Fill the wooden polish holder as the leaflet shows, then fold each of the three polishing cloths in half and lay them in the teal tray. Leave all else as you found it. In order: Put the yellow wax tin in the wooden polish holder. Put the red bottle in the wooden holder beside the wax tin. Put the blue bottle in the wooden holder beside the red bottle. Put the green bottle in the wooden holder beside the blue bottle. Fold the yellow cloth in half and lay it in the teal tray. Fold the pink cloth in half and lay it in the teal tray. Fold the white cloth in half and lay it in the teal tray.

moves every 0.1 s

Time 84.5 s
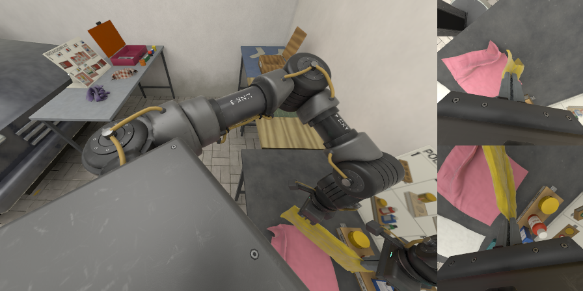C550 R609639251500600500570500572003e636540206 L574639286500600500570500571002e546543334

R506499491 L500500488e505500491
L500500497e501502498
L499500501500500500500
hold
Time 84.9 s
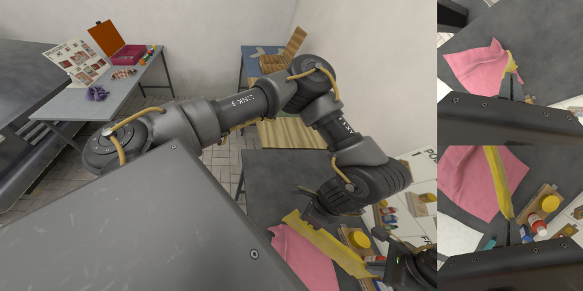C551 R611638249500600500569500573003e637540203 L574638283500600499569500573002e547543332

hold
hold
L500500500 B499500497
B493500487
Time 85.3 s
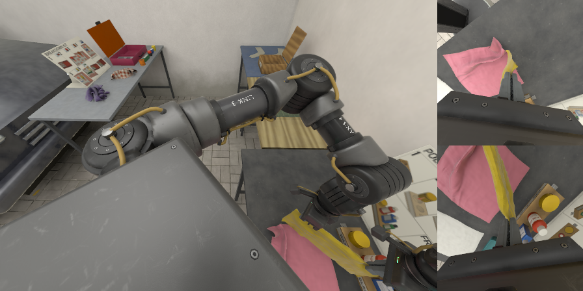C551 R611638249500600500569500573003e637539203 L574638283500600499569500573002e547543332

B484500471
R499499497 L499499498 B474501455
L498498495 B466502441
B461502432
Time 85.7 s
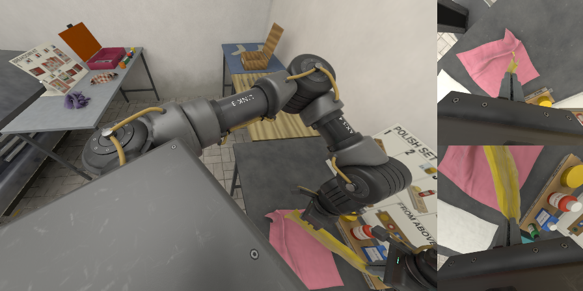C551 R610638249500600500569500573003e639539208 L574638283500600499569501573002e546543334

B460503429
R499500500 L499500501 B460503430
B463502437
B469501449
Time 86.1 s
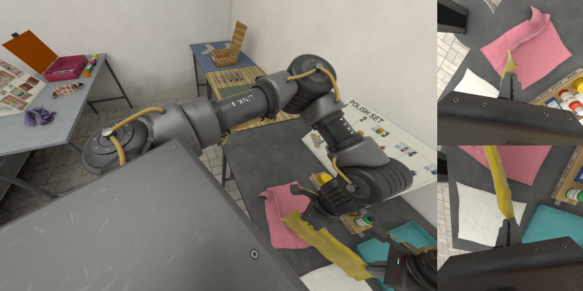C550 R611638249500600501568500573003e639540207 L575638283500600499569500573002e547543334

R500499502 B478501461
R501500503 B487501476
R502501504 B498500489
L501501505 B509500487
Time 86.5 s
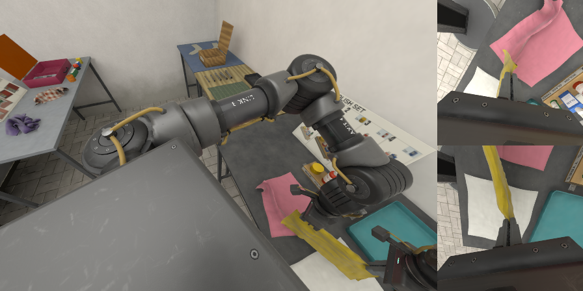C550 R611638249500600501568499573003e637540204 L575638284501600500569500573002e548543332

L501501504 B521500473
B532499455
B541498441
R504502497 L504501497 B548497431
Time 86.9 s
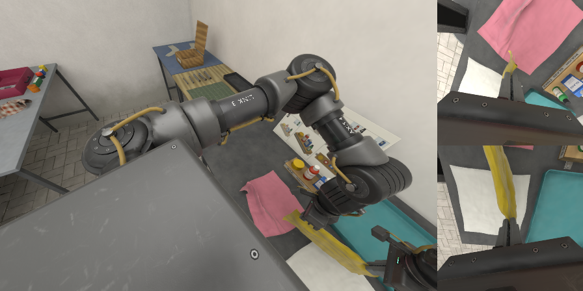C551 R611638249500600500568500573003e636540205 L575638283501600499569500573002e543543332

B552497427
B553497426
B551497429
B547497435
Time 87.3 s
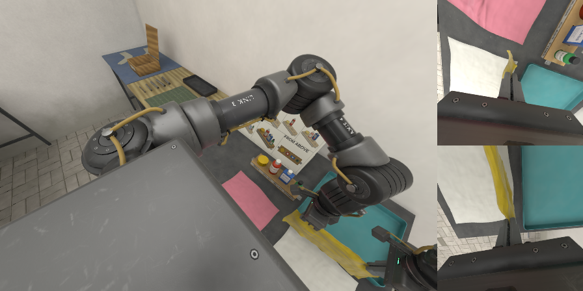C551 R611638249500600500568500573003e636540204 L575638283500600499569500573002e543543331

B539498446
B529499460
R497498499 L497499500 B517499475
hold
